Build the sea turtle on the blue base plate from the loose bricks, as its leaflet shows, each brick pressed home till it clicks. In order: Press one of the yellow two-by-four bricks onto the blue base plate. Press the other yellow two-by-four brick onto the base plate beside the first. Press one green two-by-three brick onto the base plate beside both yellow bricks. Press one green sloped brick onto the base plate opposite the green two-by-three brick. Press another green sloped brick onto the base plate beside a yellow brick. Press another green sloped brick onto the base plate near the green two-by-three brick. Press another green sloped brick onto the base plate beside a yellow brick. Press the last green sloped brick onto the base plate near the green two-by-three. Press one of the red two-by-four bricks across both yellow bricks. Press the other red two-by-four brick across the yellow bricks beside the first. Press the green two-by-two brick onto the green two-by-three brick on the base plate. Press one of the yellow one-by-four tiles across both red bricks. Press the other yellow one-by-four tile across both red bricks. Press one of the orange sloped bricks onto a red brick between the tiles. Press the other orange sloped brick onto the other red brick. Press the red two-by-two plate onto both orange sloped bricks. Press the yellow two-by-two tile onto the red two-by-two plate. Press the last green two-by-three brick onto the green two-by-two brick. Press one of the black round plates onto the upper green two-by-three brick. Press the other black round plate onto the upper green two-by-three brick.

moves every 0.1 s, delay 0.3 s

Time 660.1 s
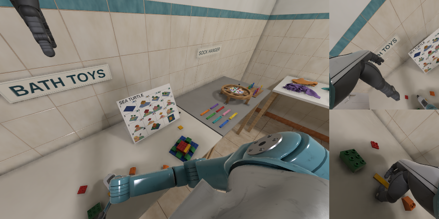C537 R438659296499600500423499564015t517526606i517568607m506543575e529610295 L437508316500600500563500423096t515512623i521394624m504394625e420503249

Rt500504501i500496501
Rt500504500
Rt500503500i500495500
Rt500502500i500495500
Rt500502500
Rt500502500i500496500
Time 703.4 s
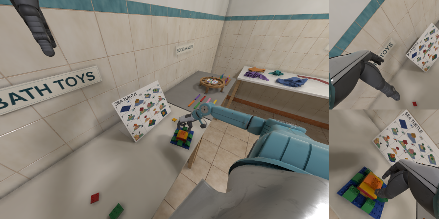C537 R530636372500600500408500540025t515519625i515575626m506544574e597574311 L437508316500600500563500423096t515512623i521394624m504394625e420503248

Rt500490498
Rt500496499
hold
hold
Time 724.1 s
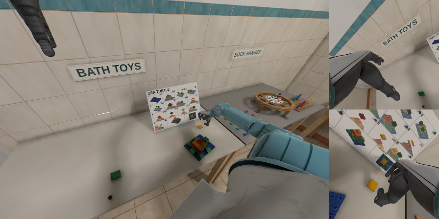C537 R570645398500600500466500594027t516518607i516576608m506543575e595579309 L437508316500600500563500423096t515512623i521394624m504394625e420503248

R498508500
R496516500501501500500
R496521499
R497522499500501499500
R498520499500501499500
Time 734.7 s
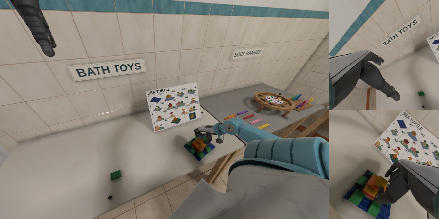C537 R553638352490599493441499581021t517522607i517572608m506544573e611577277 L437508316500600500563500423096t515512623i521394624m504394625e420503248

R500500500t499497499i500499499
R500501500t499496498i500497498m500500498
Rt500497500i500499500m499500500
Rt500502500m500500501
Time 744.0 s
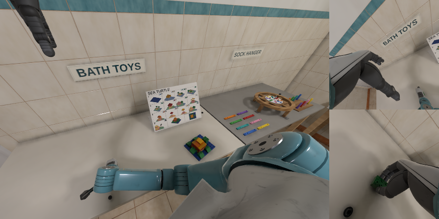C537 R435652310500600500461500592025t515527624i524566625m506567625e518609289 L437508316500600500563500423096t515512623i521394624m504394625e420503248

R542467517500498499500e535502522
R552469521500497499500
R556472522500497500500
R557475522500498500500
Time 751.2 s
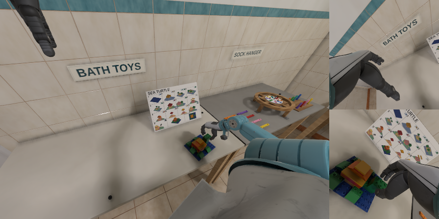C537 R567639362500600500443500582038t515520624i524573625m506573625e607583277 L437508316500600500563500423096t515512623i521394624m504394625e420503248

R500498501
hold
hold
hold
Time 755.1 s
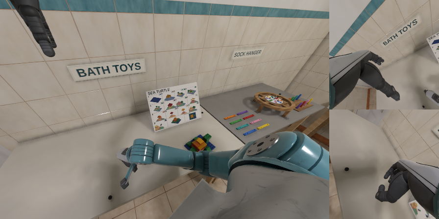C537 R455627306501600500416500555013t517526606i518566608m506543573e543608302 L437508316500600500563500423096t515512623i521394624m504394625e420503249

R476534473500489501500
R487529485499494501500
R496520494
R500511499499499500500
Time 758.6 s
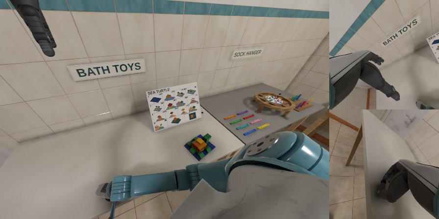C537 R435659287499600500405499530004t518532607i519559608m506543574e531612292 L437508316500600500563500423096t515512623i521394624m504394625e420503248

R500494500t500504499i500496499m500500497
R500491501m500500497
R500490501m500500497
R499489500i501495498m500500497
R500488500
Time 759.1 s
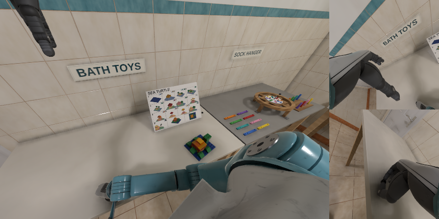C537 R435658287500600500405499530003t518533606i518560607m506543571e531612292 L437508316500600500563500423096t515512623i521394624m504394625e420503248

R500489499t501505498m500500497
R500493500
Rm500500497
hold
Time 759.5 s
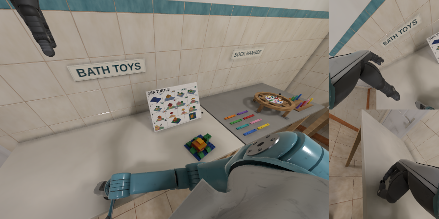C537 R435653288499600500405499530003t517533607i518559608m506543567e531611292 L437508316500600500563500423096t515512623i521394624m504394625e420503248

hold
Rm500501499 B499498501
B497491504
B493481508
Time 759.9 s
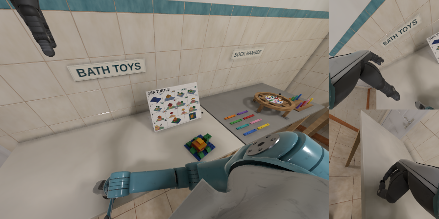C537 R435651288499600500405499530003t518533607i518559608m506543564e530611293 L437508316500600500563500423096t515512623i521394624m504394625e420503248

B488471512
B485463516
B482455520
B480449522
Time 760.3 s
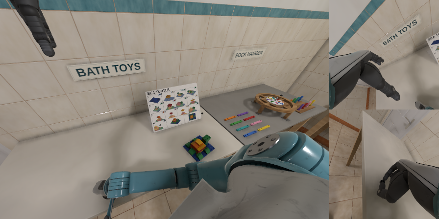C537 R436651288500600500405500530004t518533607i518559608m506544563e530611292 L437508316501600500563500423096t515512623i521394624m504394625e419503248

B478444524
B477441526
B477440527
B477440526
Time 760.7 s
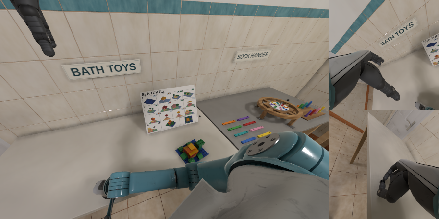C537 R435651288500600501405500530004t518533607i518559608m506544563e528611292 L437508316500600500563500422096t515512623i521394624m504394625e417503248

B478442525
B479445524
B481450522
B483456519
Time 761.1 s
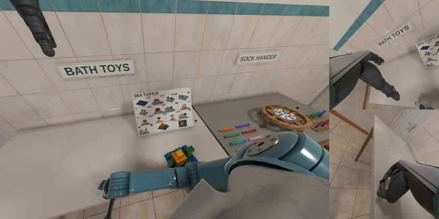C537 R435651288500600501405499530004t518533607i518559608m506544563e528611292 L437508316500600500563500423096t515512623i521394624m504394625e417503248

B486464516
B489473512
B492482508
B496492504
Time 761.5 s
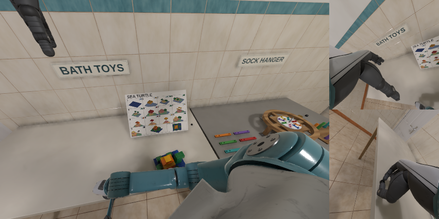C537 R435651287499600500405499530004t518533607i518559608m506544563e528611292 L437508316500600500563500423096t515512623i521394624m504394625e418503248

hold
hold
hold
hold
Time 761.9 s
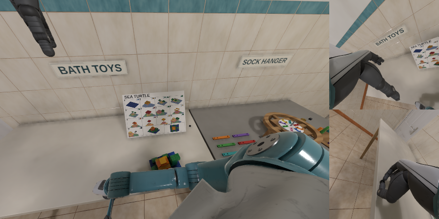C537 R435651287499600500405499530004t518533607i518559608m506544563e530611293 L437508316500600500563500423096t515512623i521394624m504394625e420503248

hold
hold
hold
hold
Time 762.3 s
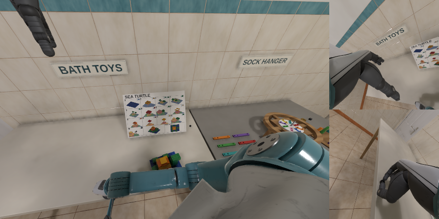C537 R435651288499600500405499530004t518533607i518559608m506544563e530611293 L437508316500600500563500423096t515512623i521394624m504394625e420503248

R501487501
R504473502
R511457505500498500500
R520446510500495500500
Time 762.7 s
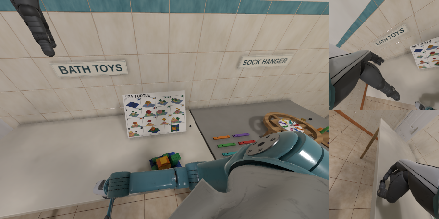C537 R435649288500600500405499530004t518533607i518559608m506544563e530611293 L437508316500600500563500423096t515512623i521394624m504394625e420503248

R531446517500492500500
R541452521500489499500
R549461524500487499500
R554468527500486499500
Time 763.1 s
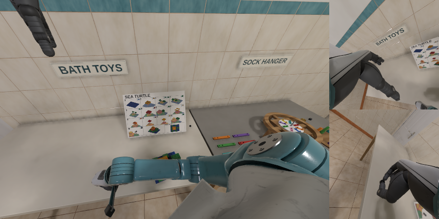C537 R442631291499600500403499525004t518533607i518559608m506544563e532609298 L437508316500600500563500423096t515512623i521394624m504394625e420503249

R557476529499486499500
R559483530499486499500
R561490530499485499500
R562496530500485499500
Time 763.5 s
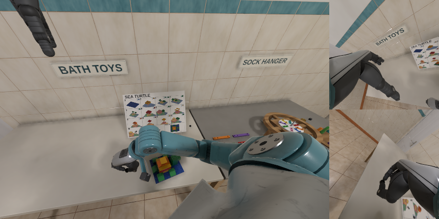C537 R463615301499600501400499506004t518533607i518559608m506544563e547603312 L437508316500600500563500423096t515512623i521394624m504394625e420503248

R561505530500485499500
R558514530499485499500
R552526527499486500500e545452489
R545537523500488500500e529471487
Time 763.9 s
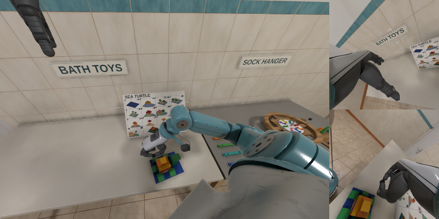C537 R490612314500600500401500484004t518533607i518559608m506544563e578586318 L437508316500600500563500423096t515512623i521394624m504394625e420503248

R532545516501492500500
R518546509501496499500t499505497m500501500
R508535503500498499500
R503521501
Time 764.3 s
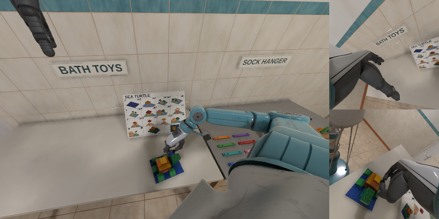C537 R511624325500600500406499466004t518533607i518559608m506544563e598567314 L437508316500600500563500423096t515512623i521394624m504394625e420503248

R501510500
hold
Rt500503498i500497499
Rt500502498i500498499m500499502
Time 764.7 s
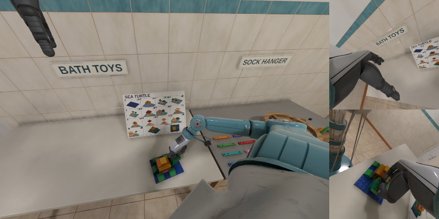C537 R514638327500600499407500464004t517533607i518559608m506545563e598572310 L437508316500600500563500423096t515512623i521394624m504394625e420503248

Rm500499503
Rm500499503
Rt500502499m500500503
hold
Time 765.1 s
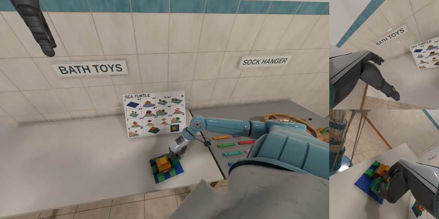C537 R514638327500600500407500464004t517534606i518559608m506545564e598573310 L437508316500600500563500423096t515512623i521394624m504394625e420503248

hold
R499505498
R498510497501501500500
R498508498
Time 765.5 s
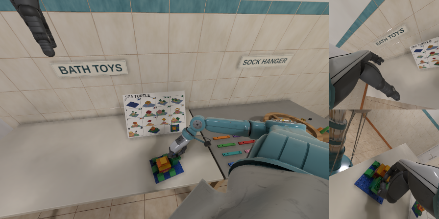C537 R514638327500600500407500464003t517534606i518559608m506544567e598573310 L437508316500600500563500423096t515512623i521394624m504394625e420503248

R500504499
hold
R500501500
R500501501
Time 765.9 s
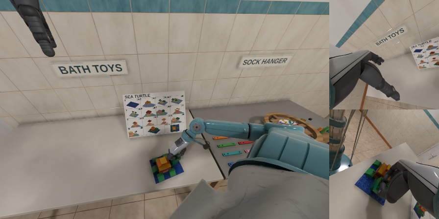C537 R514641326500600500407500465003t517534606i518559608m506544567e598575309 L437508316500600500563500423096t515512623i521394624m504394625e420503248

hold
R499501500
R499502500
R499502500t501502499i501496498
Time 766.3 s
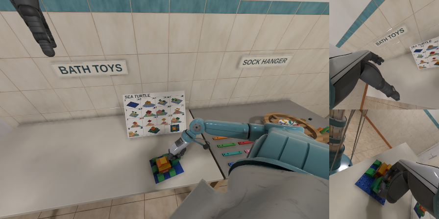C537 R514641326500600501407500464003t517534606i518559608m506544567e598575309 L437508316500600500563500423096t515512623i521394624m504394625e420503249

Rm500500499
Rt501503499i501495498m500500498
Rm500500497
Rm500500497
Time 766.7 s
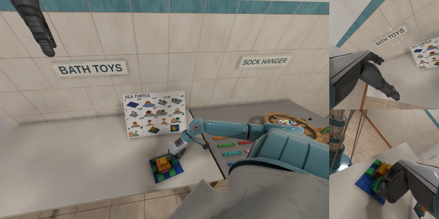C537 R513641326500600501407500464003t517534606i518559608m506544567e597575309 L437508316500600500563500423096t515512623i521394624m504394625e420503249

Rm500501498
hold
hold
Rt500502499i500498499
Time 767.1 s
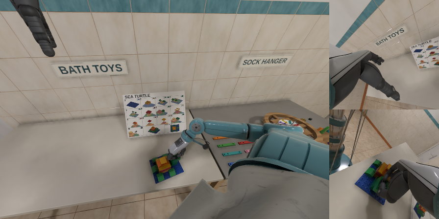C537 R513641326500600501407500464004t517533606i518559608m506545564e597576309 L437508316500600500563500423096t515512623i521394624m504394625e420503249

Rt500501500i500499500m500499500
R500500500t500499500i500501500
Rt500498500i500502500
Rt500497500i500503500
Rt500497500i499505500m500499504
Rm500499507
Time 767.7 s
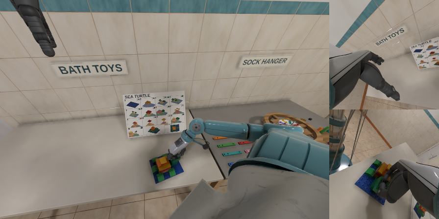C537 R513641326500600501407500464004t517533606i518559608m506545564e597576309 L437508316500600500563500423096t515512623i521394624m504394625e420503249

Rm500499507
Rm500500506
R500499500
R500493499
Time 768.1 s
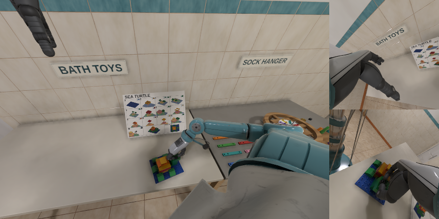C537 R513641326500600501407500464009t517530606i518564608m506543567e597576309 L437508316500600500563500423096t515512623i521394624m504394625e420503248

R500487500t500503500i500497500m500501502
R501490501t500505500i501495500
Ri501495500m500500501
Ri501495499
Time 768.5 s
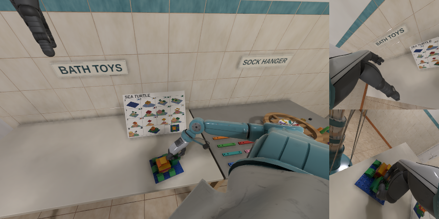C537 R513640326500600500407500464010t518530606i517565608m506543573e598575309 L437508316500600500563500423096t515512623i521394624m504394625e420503248

Ri500495500
R500501501t500501500i500495500
Rt500502500i500495500
R500503500t500503500i501495499
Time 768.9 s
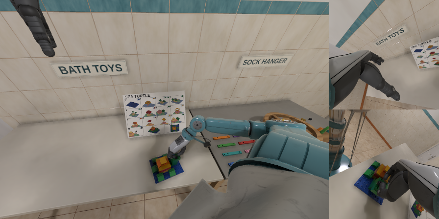C537 R513637326500600501407500464002t518534606i518559608m506543574e598573310 L437508316500600500563500423096t515512623i521394624m504394625e420503248

R500505500t500503500
R500506500t500503500i500497500
R500507500t500504500
R500507500t500504500i500499500
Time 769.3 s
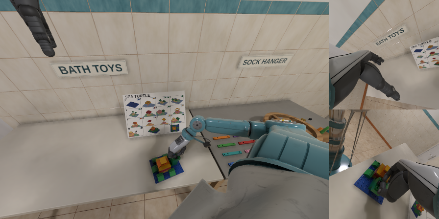C537 R514638326500600501407500464000t518536606i519554608m506543574e598573310 L437508316500600500563500423096t515512623i521394624m504394625e420503248

R501507500t500500499
R501507499t500503498i500498500m500500499
Rt501505496i501497499m500500497
hold
